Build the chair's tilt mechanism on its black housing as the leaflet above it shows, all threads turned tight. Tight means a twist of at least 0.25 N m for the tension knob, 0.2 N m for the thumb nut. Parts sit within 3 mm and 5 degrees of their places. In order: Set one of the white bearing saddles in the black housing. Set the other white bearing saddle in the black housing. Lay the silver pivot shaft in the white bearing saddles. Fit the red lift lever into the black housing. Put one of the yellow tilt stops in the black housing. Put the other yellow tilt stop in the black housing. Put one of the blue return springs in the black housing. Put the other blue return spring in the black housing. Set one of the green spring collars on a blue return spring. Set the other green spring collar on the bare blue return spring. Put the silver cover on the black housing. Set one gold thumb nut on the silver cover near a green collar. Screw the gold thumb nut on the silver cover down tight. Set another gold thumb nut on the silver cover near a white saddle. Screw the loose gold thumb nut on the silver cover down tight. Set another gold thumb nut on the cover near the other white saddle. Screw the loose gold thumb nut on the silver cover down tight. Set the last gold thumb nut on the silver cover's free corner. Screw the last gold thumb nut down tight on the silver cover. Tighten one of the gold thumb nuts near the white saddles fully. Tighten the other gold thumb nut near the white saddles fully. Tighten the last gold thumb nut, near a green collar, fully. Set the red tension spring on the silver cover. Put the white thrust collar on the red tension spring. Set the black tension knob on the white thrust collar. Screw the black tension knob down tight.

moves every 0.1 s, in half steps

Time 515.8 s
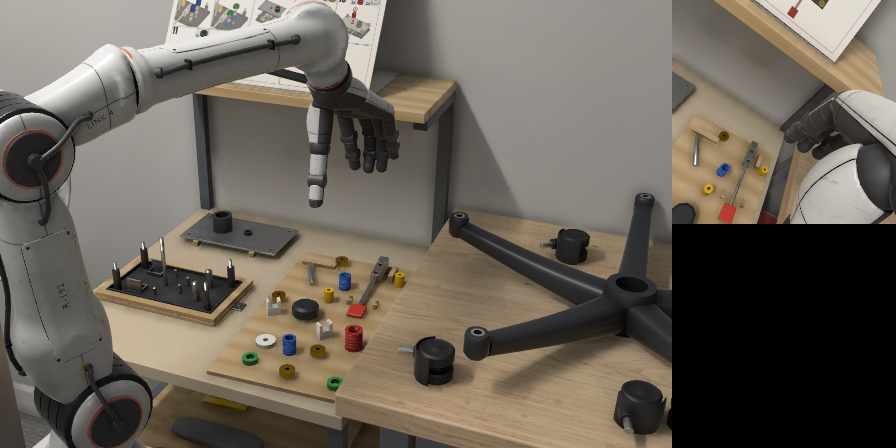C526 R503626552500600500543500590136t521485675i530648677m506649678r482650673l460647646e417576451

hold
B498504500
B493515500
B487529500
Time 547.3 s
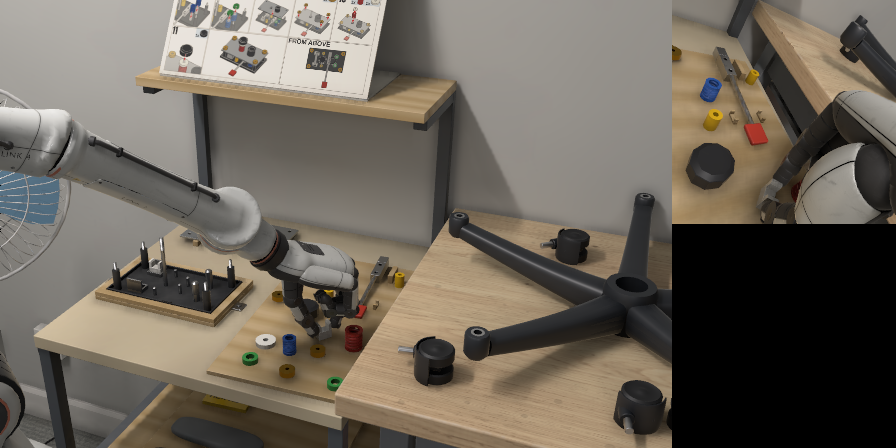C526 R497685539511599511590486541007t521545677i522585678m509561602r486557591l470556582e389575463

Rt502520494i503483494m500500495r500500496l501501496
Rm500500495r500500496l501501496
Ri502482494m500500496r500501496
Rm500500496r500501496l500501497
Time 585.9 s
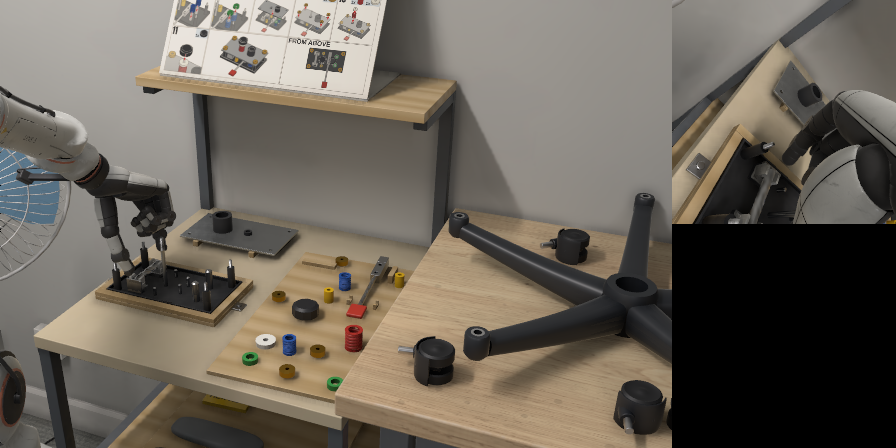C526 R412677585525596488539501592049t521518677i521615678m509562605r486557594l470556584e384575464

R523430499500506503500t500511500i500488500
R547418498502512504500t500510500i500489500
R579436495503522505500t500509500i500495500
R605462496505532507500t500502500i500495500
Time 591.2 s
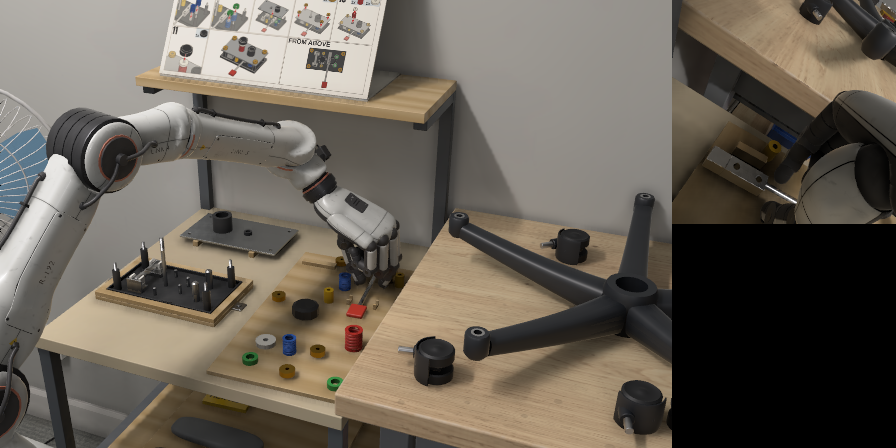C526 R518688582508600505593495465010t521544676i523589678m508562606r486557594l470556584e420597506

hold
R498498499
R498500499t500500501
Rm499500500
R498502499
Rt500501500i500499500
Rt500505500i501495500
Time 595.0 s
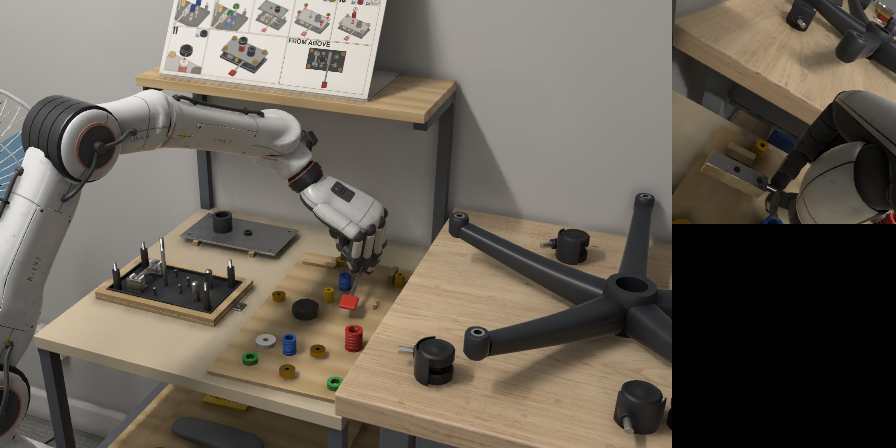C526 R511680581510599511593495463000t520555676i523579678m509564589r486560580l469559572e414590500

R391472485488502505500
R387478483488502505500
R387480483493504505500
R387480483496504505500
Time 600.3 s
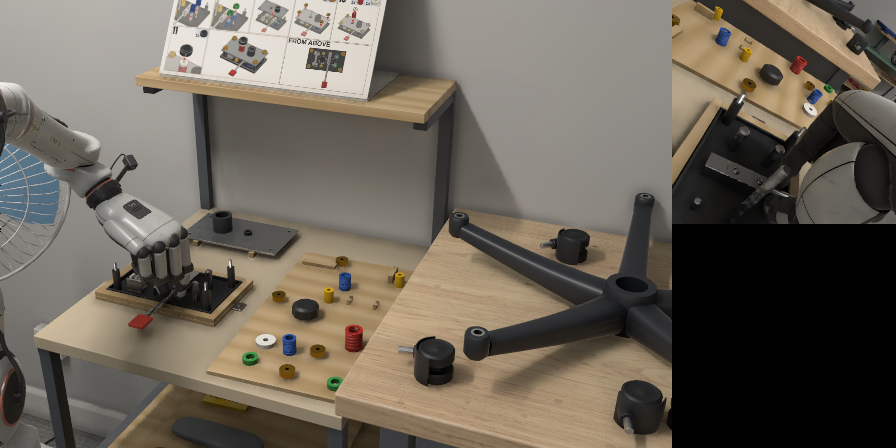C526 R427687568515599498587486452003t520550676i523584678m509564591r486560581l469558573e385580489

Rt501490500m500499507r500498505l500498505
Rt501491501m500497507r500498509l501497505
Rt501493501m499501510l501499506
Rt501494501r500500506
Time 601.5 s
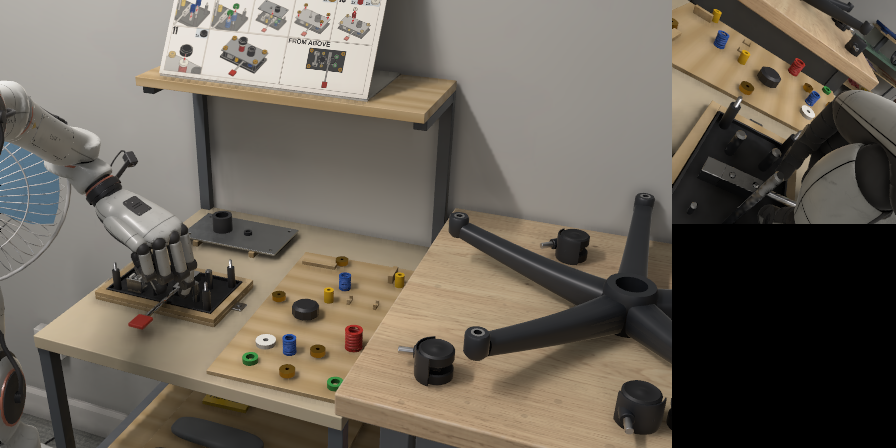C526 R427684568514599498587486452020t522537677i522594678m508562606r485557594l470555585e385580488

R503454500t500486500i500505500
R518454497499496502500t500495500
R559460499500482503500t500502499i500504500
R596474496500466506500t500506499
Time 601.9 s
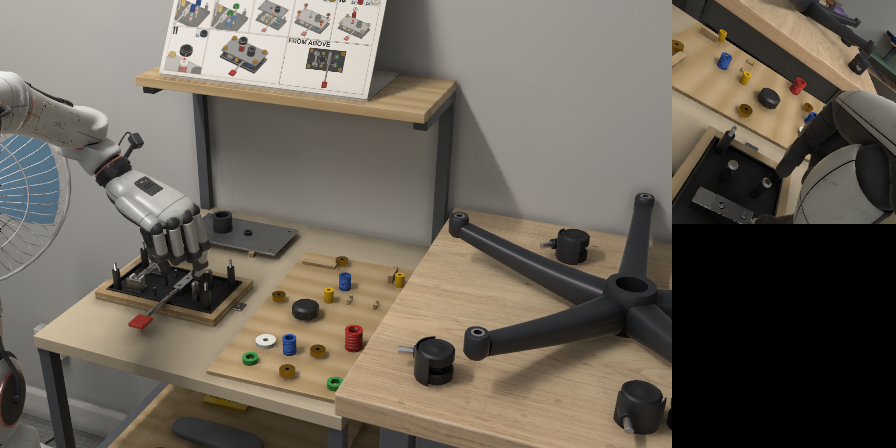C526 R436676568513599498591487461028t522531677i523598678m508562606r485557594l470555585e386578483

R619490495500454506500
R623502496502446507500
R625508497501438508500
R622510498500438506500
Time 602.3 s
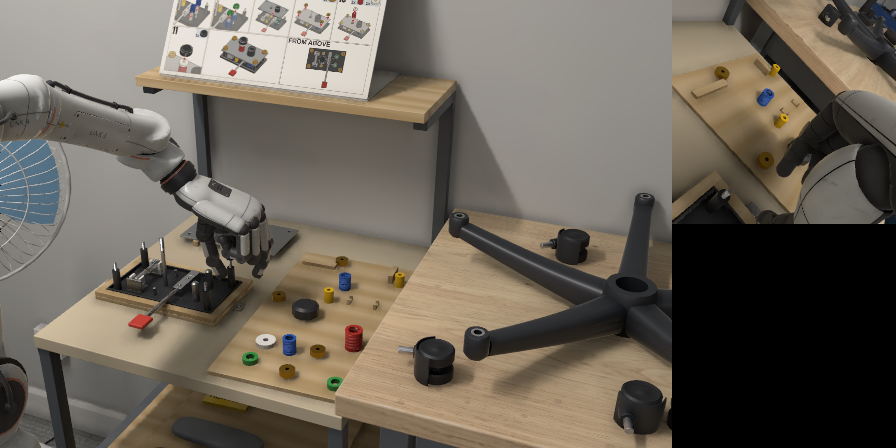C526 R462677568505600500600495502025t522534676i523598678m508562606r485557594l470555585e389576473

R616510498502442504500
R613510498502446504500
R608508499500454503500
R602506499500462500500
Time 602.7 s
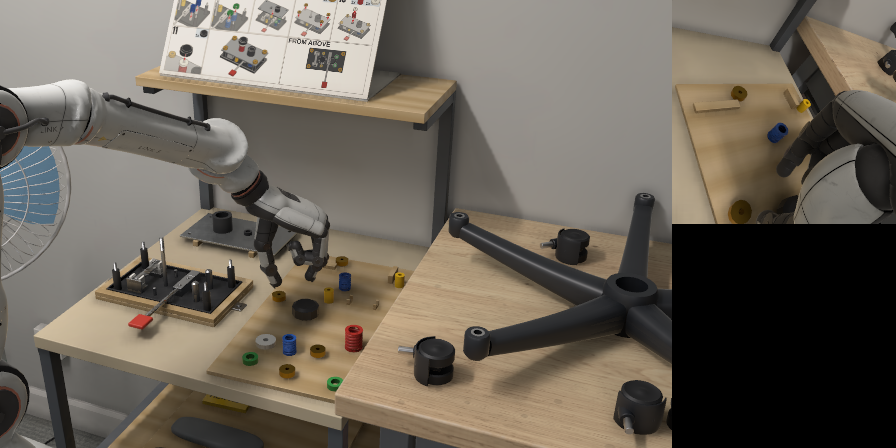C526 R486679568499600499592501539025t522534676i523598678m508562606r485557594l470555585e396577475

R578504499501476498500
R552502498503488497500
R525500498503494497500
hold
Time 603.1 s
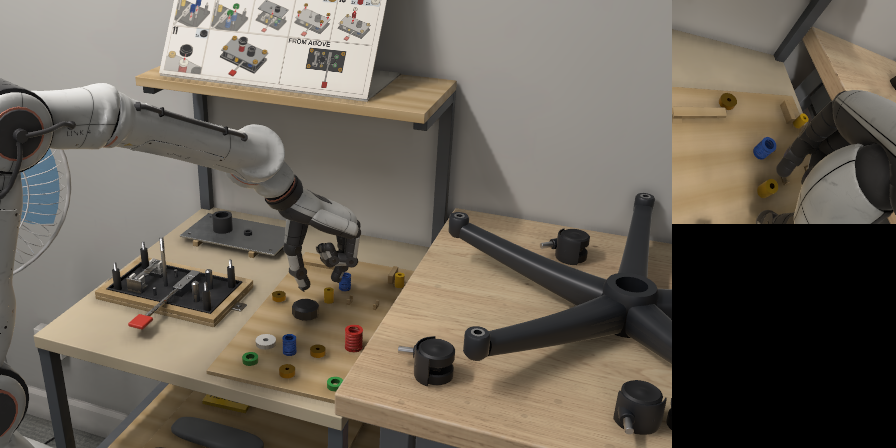C526 R495680568500600499588501548025t522534676i523598678m508562606r485557594l470555585e402579478

hold
hold
R503500503t500499500
R507502504t500503500i500496499m500500499r500500499l500500499
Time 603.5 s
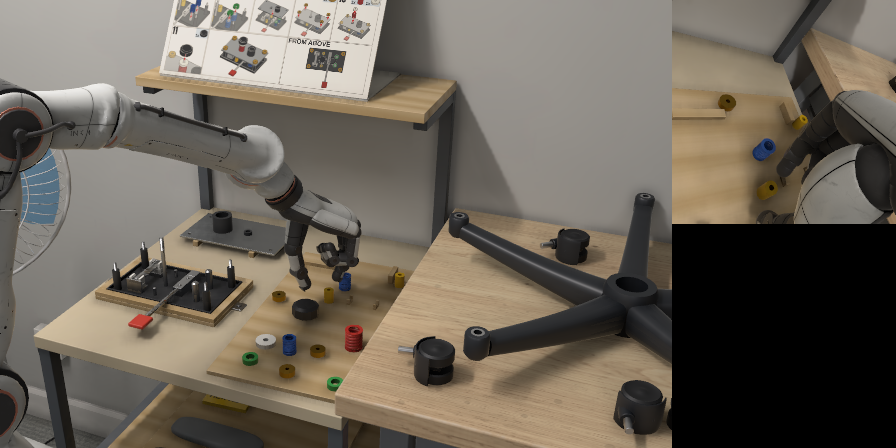C526 R496680568500600500588500548025t522533676i523598678m508562606r485557594l470555585e402579478

R513508506t500501500i500498500r501500500l501500500
R516514506i500499500
R510522504t500505499i500495499m500500498r500500498l500500498
R501526498t499500500i500499500m500500501r499500500l499500500
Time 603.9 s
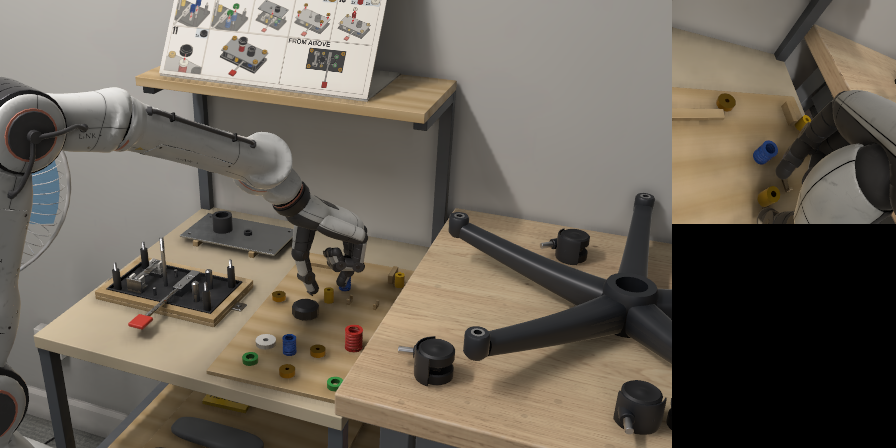C526 R498684570500600499588500548019t522537676i523594677m508562604r486557593l470555583e405580480

R498520499t500504499i500496499m500500499r499500499l500500499
R498510499501500498500t499499501i499503501m500500501r500500501l501500501
R498502499t500502500i500499500
Rt500506499i500494499m500500497r500501497l501501498
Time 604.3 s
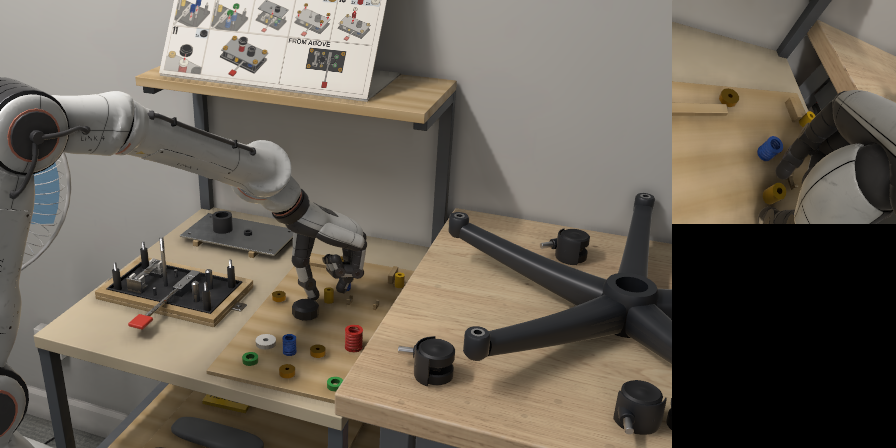C526 R498686570500600500588500548019t521538676i523594678m508562605r486557593l470555584e405580481

Rt500499500i499501500m500500501r500500501l500500501
Rt500500501i499500501r500500501l500500501
Rt500501501i500498501
Rt500504500i500495500
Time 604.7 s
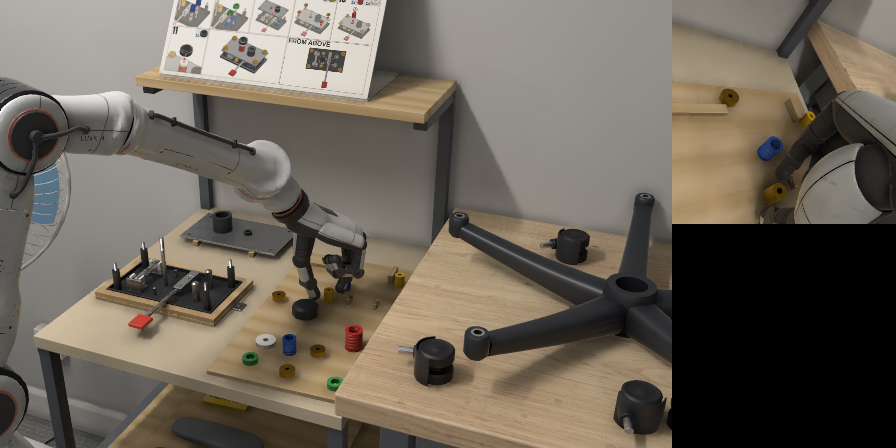C526 R498686570501600500588500548015t522540677i523591679m508562605r486557594l470556584e405580481

Rt500505500i501494500
Rt500505500i501494500
Ri501494500
Rt500504500i500494500
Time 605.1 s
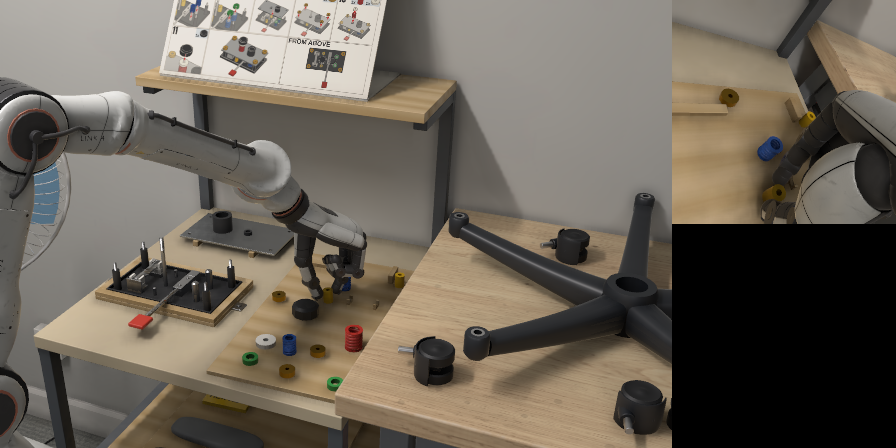C526 R498686570501600500588500548006t522546677i524584679m508562605r486557594l470556584e405580481

Rt500504500i500494500
Rt500501500i499498499
Rt500504499i500494498m500500499r500500499l500500499
R500500497t501509497i501490496m501500496r500500496l500500497
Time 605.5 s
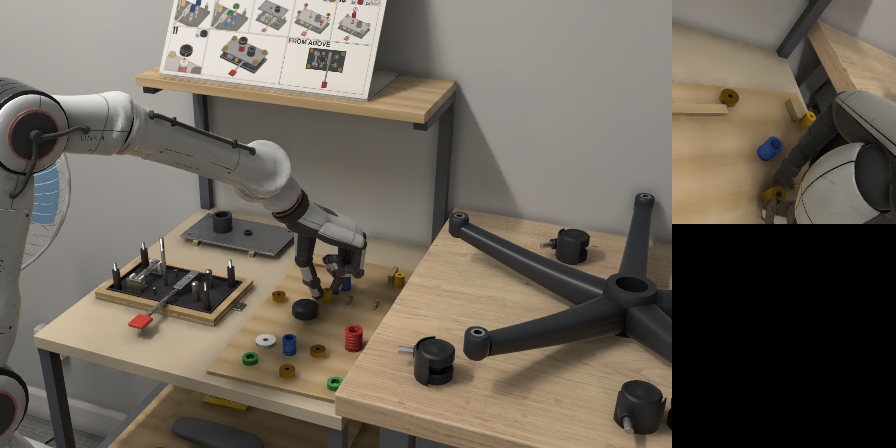C526 R498686570501600500588500548004t521547677i523582678m508562605r486557593l470556584e405580481

Rt501513496i502488496m501500495l501501496
Rm500500495r500500496l501501496
Ri501488496m500500495r500500496l501501496
Ri501488496m500500496r500501496
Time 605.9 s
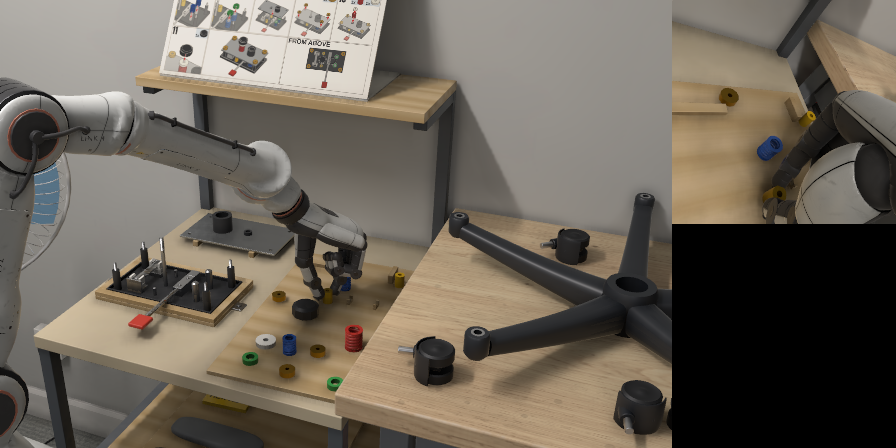C526 R498687570501600500588500548003t521548676i523581678m509562598r486557587l470557578e405580481

Rm500500496r500501496l501501497
Rm500500496r500501496l500501497
R498496499
R498488499m500500496r500501496l500501497
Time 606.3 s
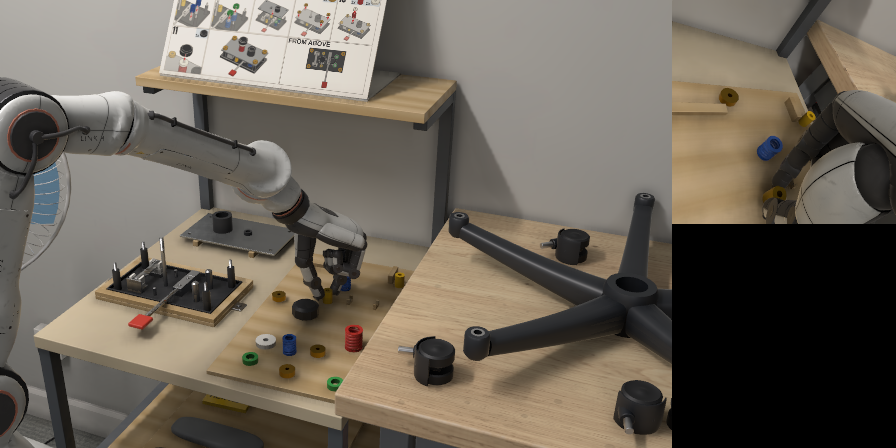C526 R498686570500600500588500548003t521548676i523581678m509563594r486558583l470558575e405580481

R497478500
R489468501m500501496r499502498l500501498
R473464500
R439468503m500501498r499502499
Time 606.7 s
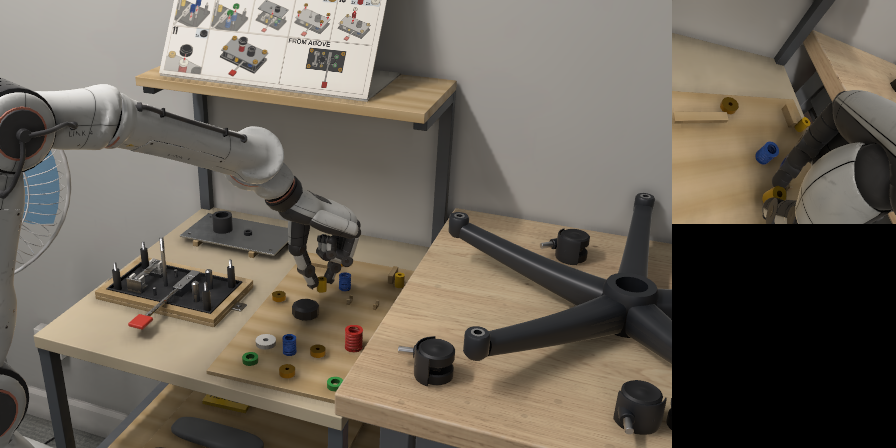C526 R494680570501600500588499548003t521548676i523581678m509564590r486560580l469559573e402579479

R404476504
R383482504
R380486504499500502500
R378488505
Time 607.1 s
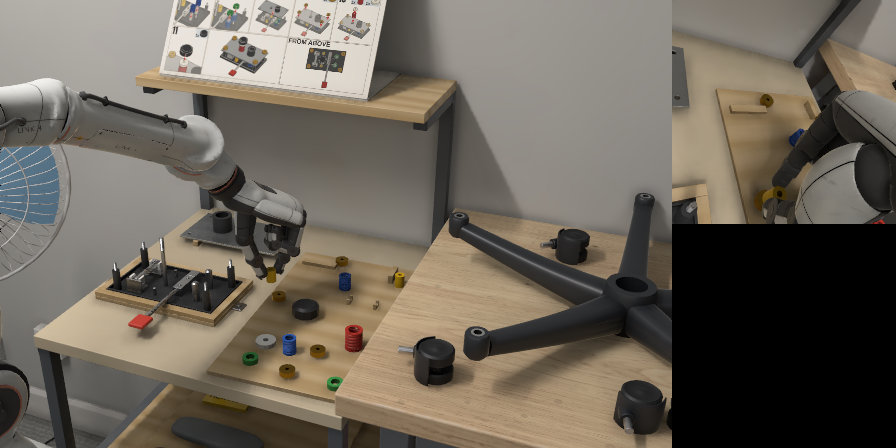C526 R469676571502600501588498547003t521548676i523581678m509564589r485561580l469559573e391576470

R376488505
R377490504499500504500
R378490505
R380490507
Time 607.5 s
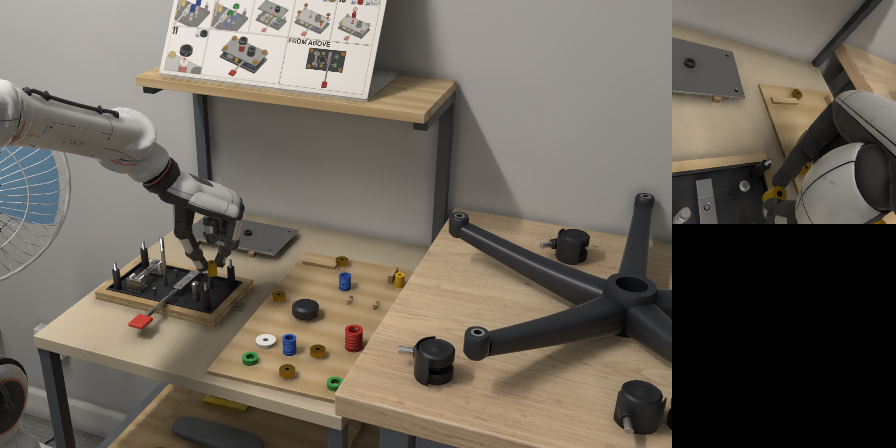C526 R443674572502600501588498547003t521548676i523581678m509564589r485561580l469559573e384575460

R381494505
R387508505496498505500
R404524504
R439534503
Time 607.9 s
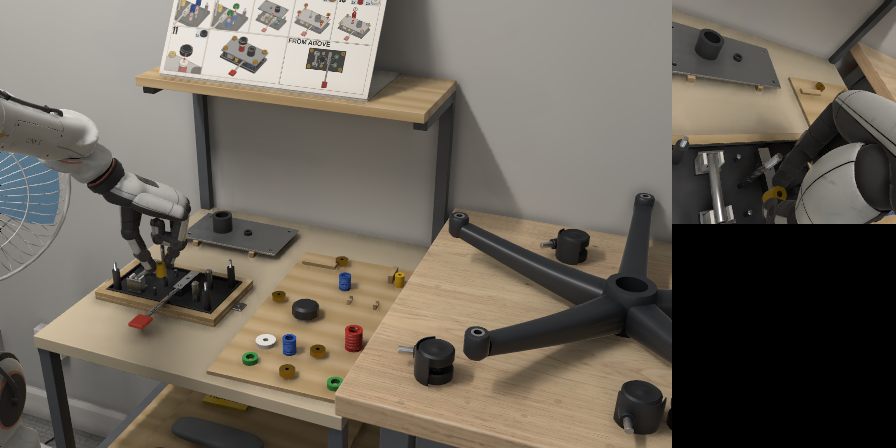C526 R420676573501600500588499548003t521548676i523581678m509564589r485561580l469559573e384575456

R473536500499500504500
R494524500
hold
hold
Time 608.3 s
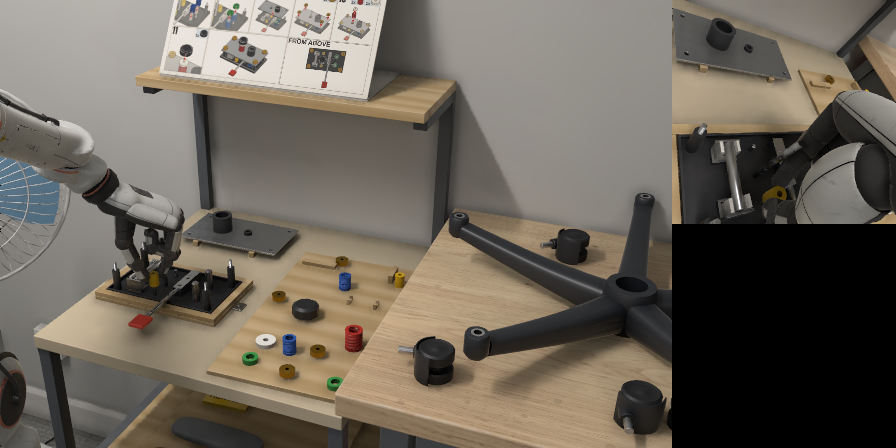C526 R419680573500600499588501548003t521548676i523581678m509564589r485561580l469559573e384575459

hold
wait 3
R503498500
hold
hold
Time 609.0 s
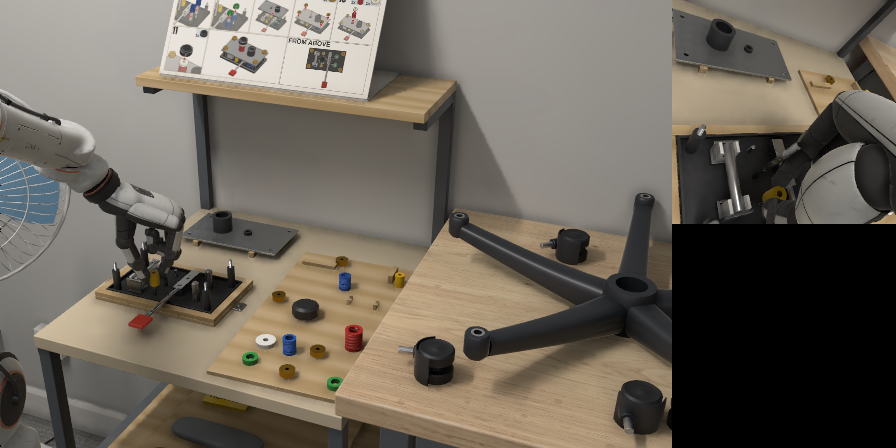C526 R419680573499600499588501548003t521548676i523581678m509564589r485561580l469559573e384575459

hold
R500502497
R500506494502500501500
R500508494
R501510496
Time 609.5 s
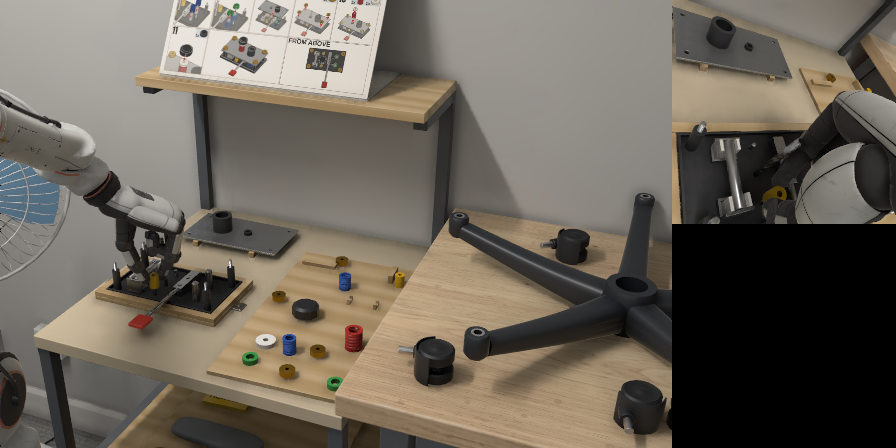C526 R419681573499600500588501548003t521548676i523581678m509564589r485561580l469559573e384575458

R501510498
R500510500
R500508500
R501510498
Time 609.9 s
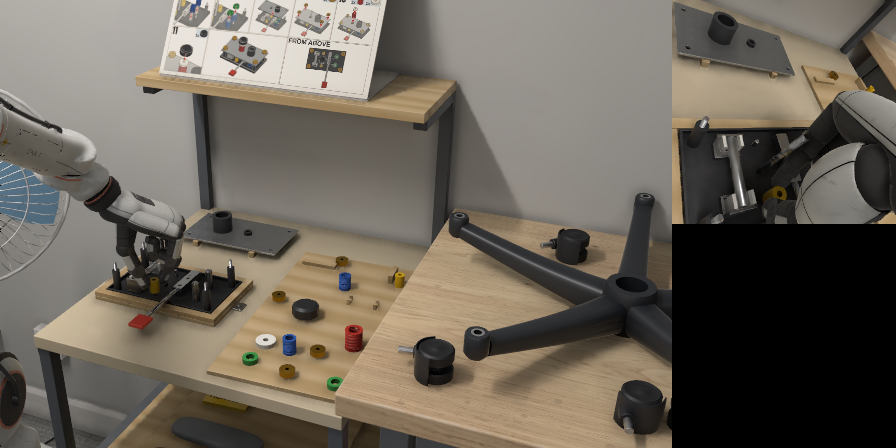C526 R419684573499600500588501548003t521548676i523581678m509564589r485561580l469559573e384575459

R501510498
R501510498
R500506497
R500502497
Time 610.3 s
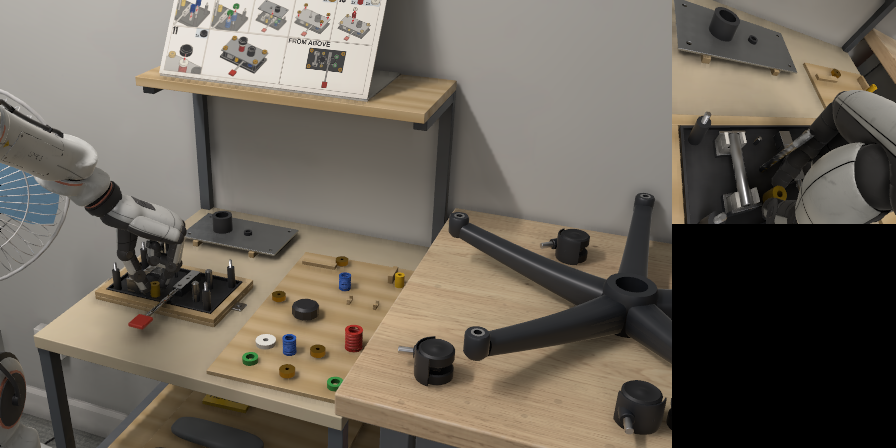C526 R419686573499600500588501548003t521548676i523581678m509564589r485561580l469559573e384575460

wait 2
Rt501507498i501494498
Rt500501500i500499500
Rt500499500i500501500
Rt500498500i500501500
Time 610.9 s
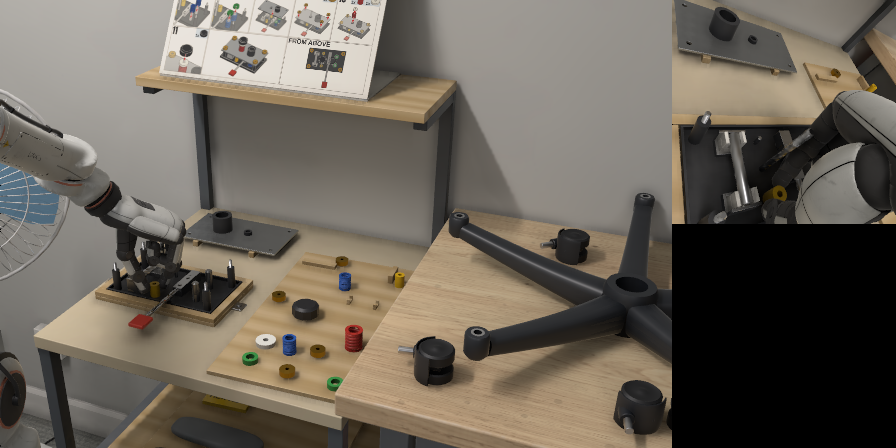C526 R419686573499600500588501548005t521547676i523582678m509564589r485561580l469559573e384575460

Rt500498500i500502500
Rt500498500i499503500
Rt501493500i499510500m500500503r500498503l500499502
Rt501492500i499512500m500498509r500499505l500499505
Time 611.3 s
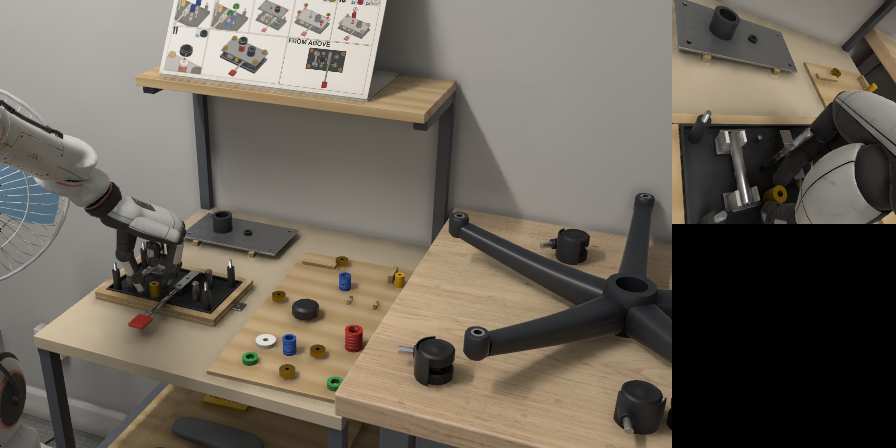C526 R419686573499600500588501548011t521543676i522586678m509564590r486560581l469559573e384575460

Rt500495500m500499506r500499505l500498504
Rt500498500m499499509r500498509l501498507
Rm499499508
Rr500499506l500501504
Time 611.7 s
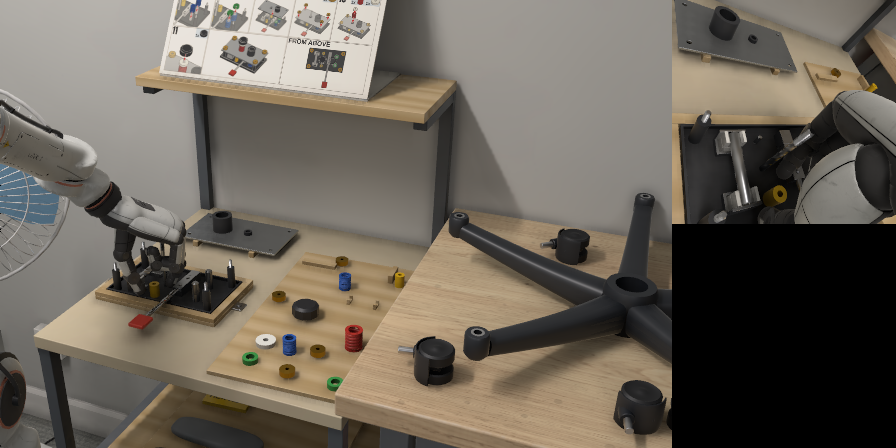C526 R419686573499600500588501548020t521538676i522596678m509562601r486557591l469556581e384575460

Rr500500503l501500502
Rm500501502
Rl501499501
Rl500499501
hold
R500492500
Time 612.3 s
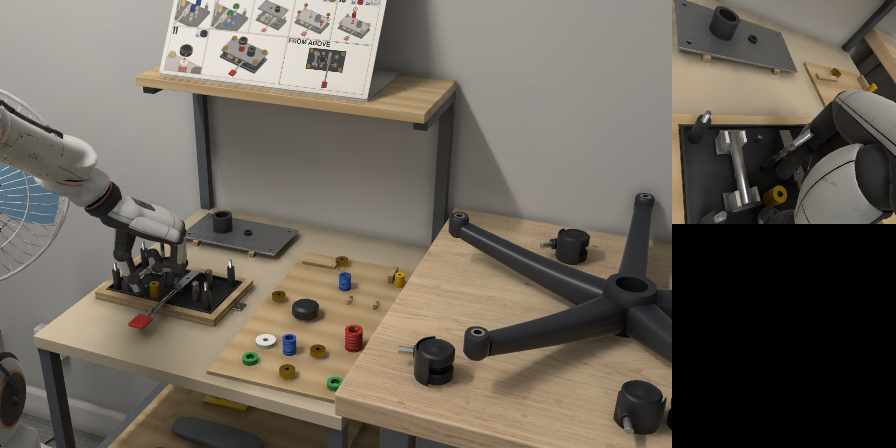C526 R419686573499600500588501548021t521537676i522596678m509562605r486557594l469555584e384575460

R500474500l501500501
R501460498t500497500i499502500
R501454498
R514450502i500502500
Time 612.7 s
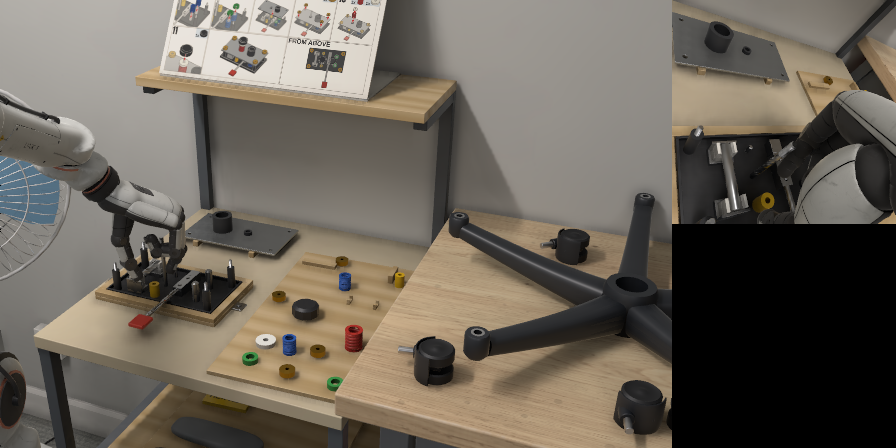C526 R419677573499600500588501548024t521535676i521598678m509562605r486557594l470556585e384575457

R543442503498500499500
R573446505498500496500
R597468508498500496500
R608492510497500495500
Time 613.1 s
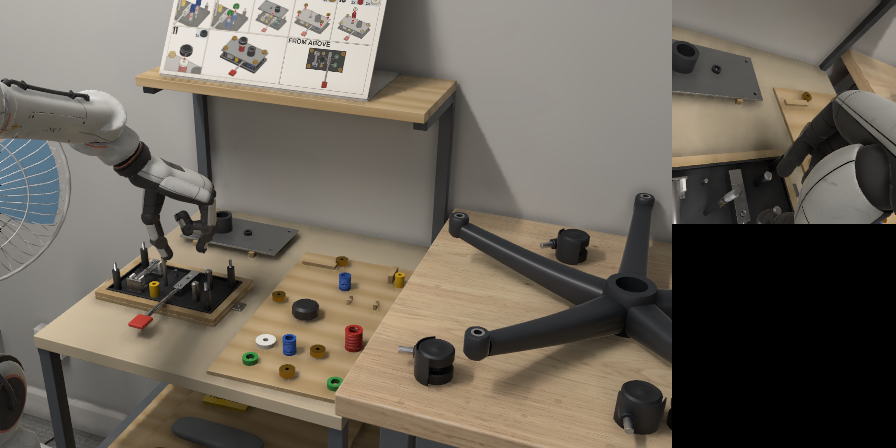C526 R436668574501600498588500548025t521534676i522598678m509562605r486557594l470556585e384575458

R611504510497500492500
R614510509498500490500
R614514509498500490500
R610516508496500489500
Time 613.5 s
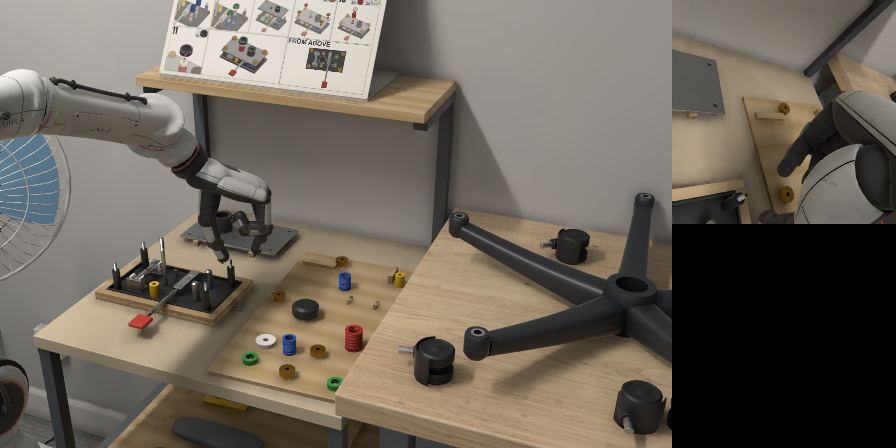C526 R461671577506600495587497548025t521534676i522598678m509562605r486557594l470556585e388575468

R613516508498500487500
R613516508498500487500
R611516510498500487500
R613516511498500487500
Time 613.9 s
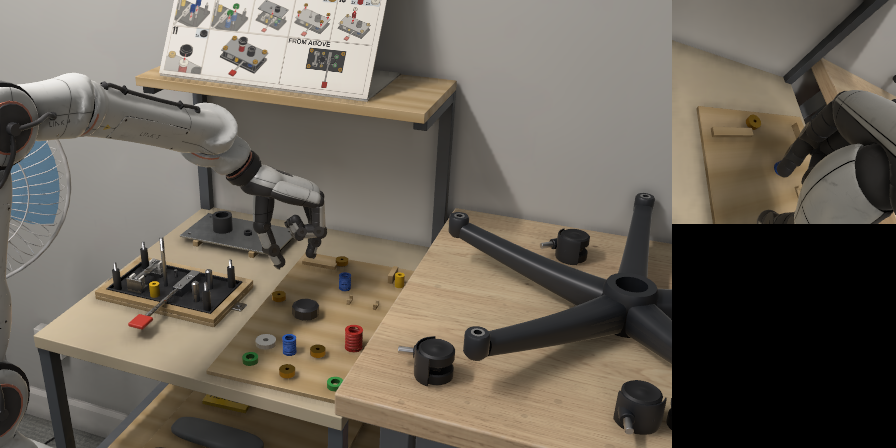C526 R486674579512599492587493549025t521534676i522598678m509562605r486557594l470556585e397578480

R611516510498500487500
R611516510498500487500
R613516508498498490500
R608514507499498492500
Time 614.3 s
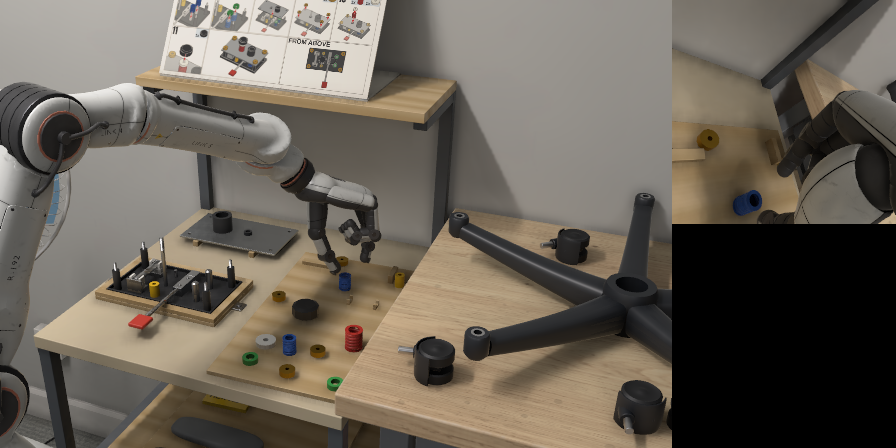C526 R511678581518598489586490550025t521534676i522598678m509562605r486557594l470556585e409584490

R597512508499500492500
R581510507499500492500
R559508506
R533504502
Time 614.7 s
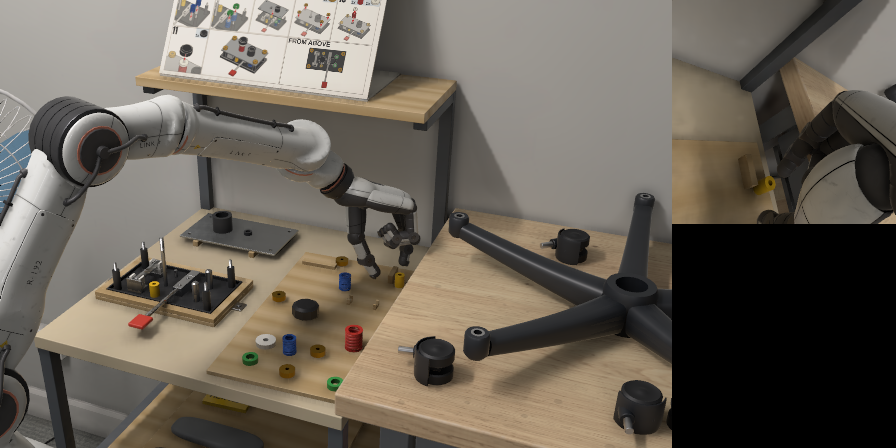C526 R527680582521597488586488550025t521534676i522598678m509562605r486557594l470556585e419590496

hold
hold
R497498500
hold
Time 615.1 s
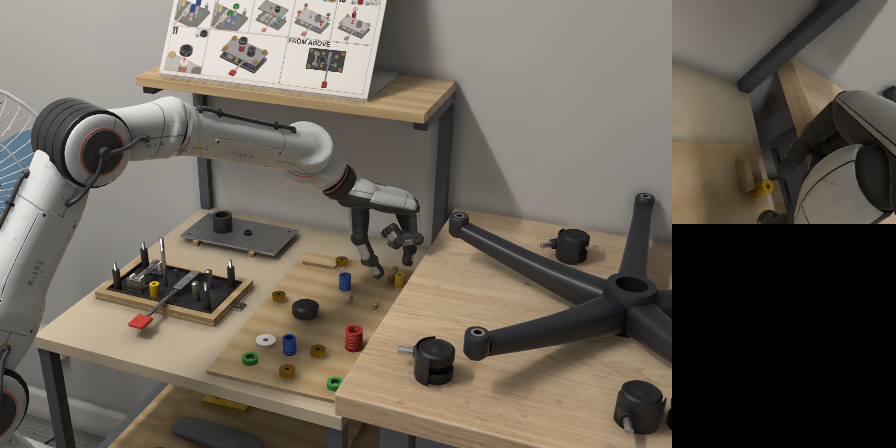C526 R528680583522597489586487550025t521534676i522598678m509562605r486557594l470556585e420591496

hold
hold
R497498500
hold
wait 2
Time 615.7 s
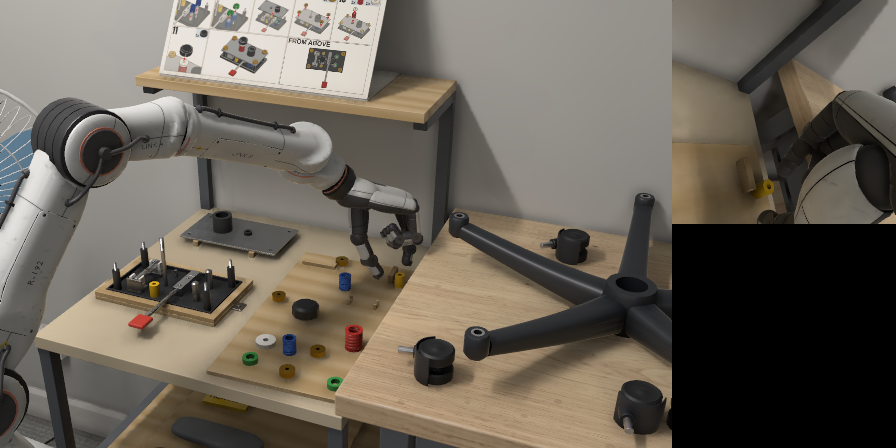C526 R527680583522597489586486550025t521534676i522598678m509562605r486557594l470556585e419591496

R503498500t501502500i500498500
R509498502t501506499i500494499m500500498r500500498l500500499
R513506506t501502500i500498499m500499500r500500499l501500500
R515516508498500499500t500505499i500494498m500500499r500500498l500500498
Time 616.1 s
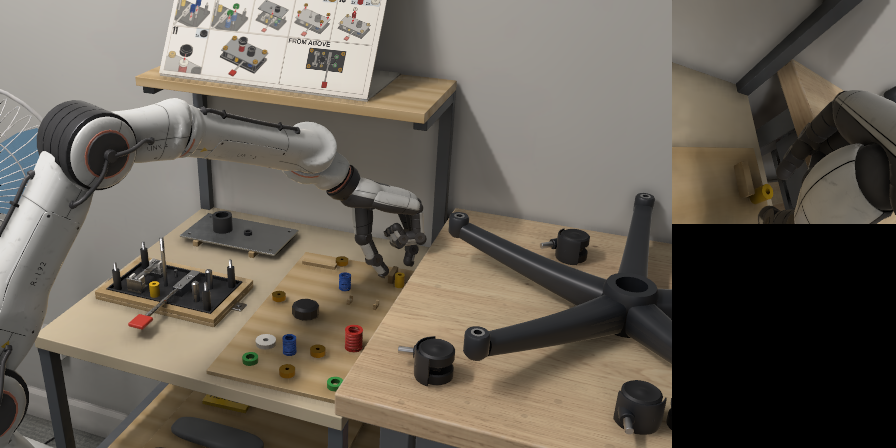C526 R530682584522597489586487550019t522538676i522595677m509562605r486557593l470556584e421592497

R510524504t499499501i499501501m500500501r500500501l500500501
R503522500i499502501l500500501
R500518497
R498512499t500499500
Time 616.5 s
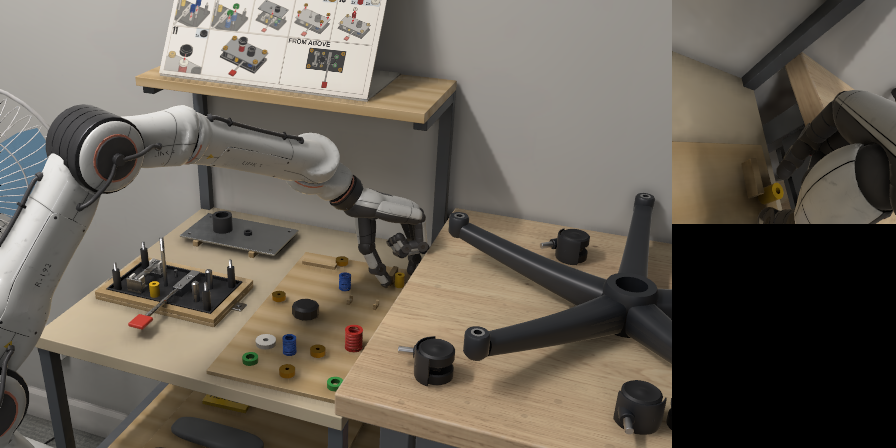C526 R531686584522597488586487550020t521537677i521596678m509562605r486557594l470556585e423594499

hold
hold
hold
Rt500506500i500495500
hold
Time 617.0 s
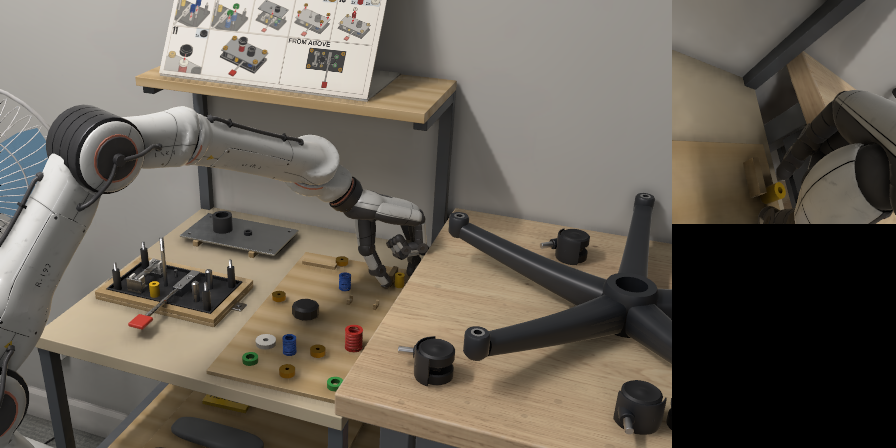C526 R531687584522597488585486550017t521540677i522594678m509562605r486557594l470556585e423594499

Rt500505500i500494500
Rt500504500i500494500
Rt500504500i500494500
Rt500504500i500494500
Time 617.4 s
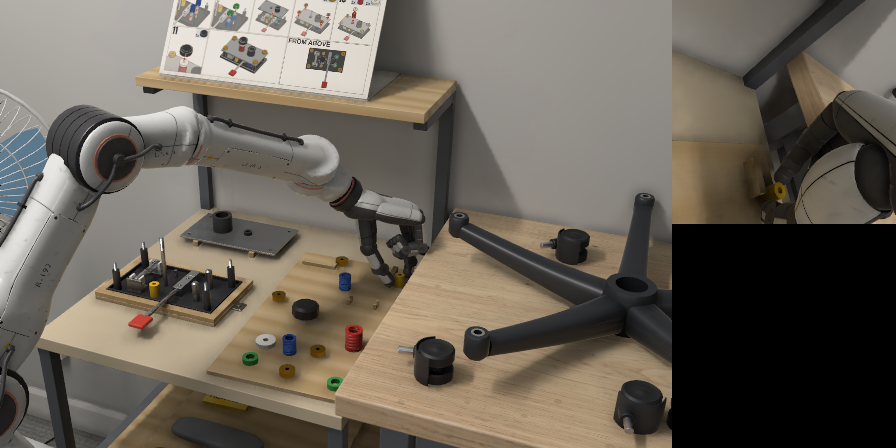C526 R531687584522597488585486550007t521546677i522586678m509562605r486557594l470556585e423594499

Rt500505500i501494500
Rt500505500i501494500
Rt500501500i500498500
Rt501504498i501494498m500500499r500500499l500500499
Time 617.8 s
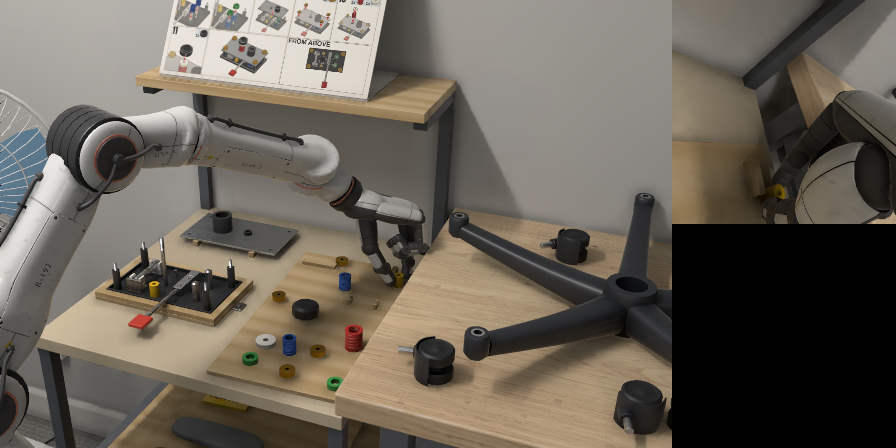C526 R531687584522597488585486550004t521548677i522583679m509562605r486557594l470556585e423594499

Rt501509497i501489496m500500496r500500496l501500496
Rt501513496i502487496m500500495
Ri502489496m500500495r500500496l501501496
Rt502514496i502489496m500500496r500500496l501501496
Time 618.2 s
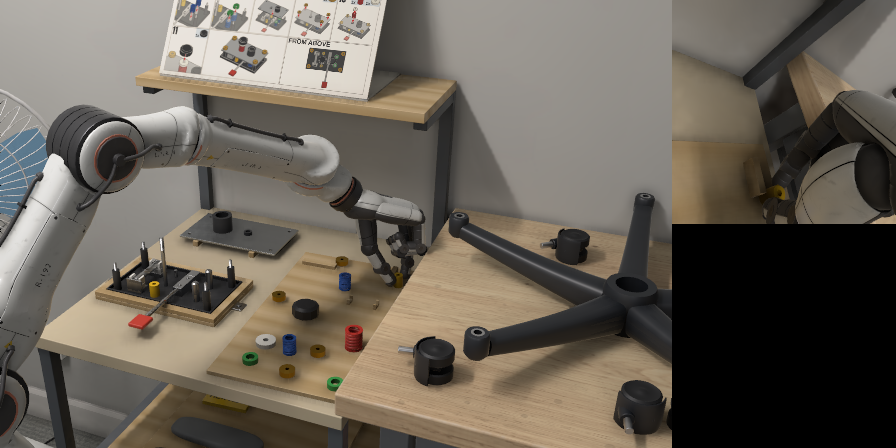C526 R531687584522597488585486550002t521548676i523581678m509562599r486557589l470556580e423594499

Rm500500496r500501496
Rm500500496r500501496l500501497
Rm500500496r500501496l500501497
R498492499m500500496r500501496l500501497
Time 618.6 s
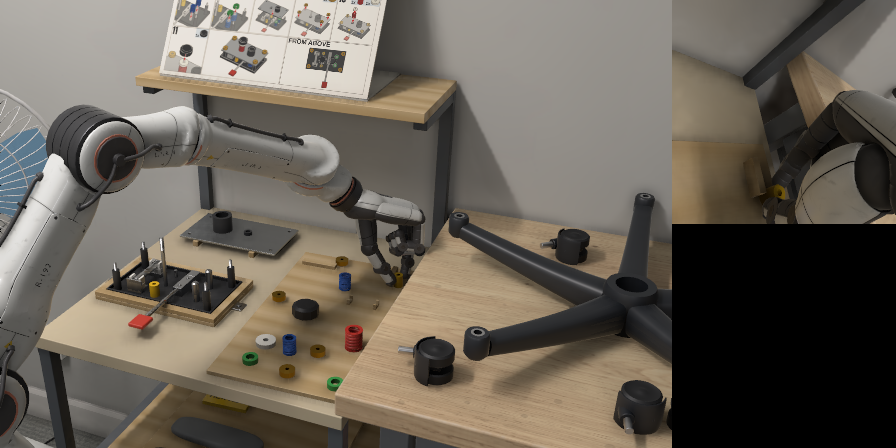C526 R531687584522597488585486550002t521548676i523581678m509563594r486558583l470558575e423594499

R498484499m500500496r500501496l500501497
R496474499m500500496r499501497
R487466499500498500500m500501497r499502498l500501498
R462464501500490500500
